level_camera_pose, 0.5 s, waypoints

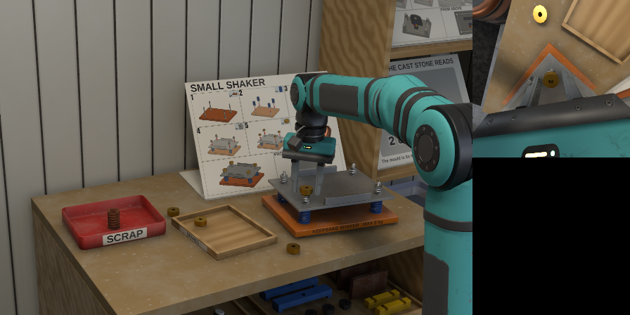R 181 654 1508, 0 100 0, -96 0 26, 41. Camera 762, 1 36 93, 100 -3 0
R545664627500600500404500526041

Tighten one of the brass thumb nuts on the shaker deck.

R545663627500600500442500419041
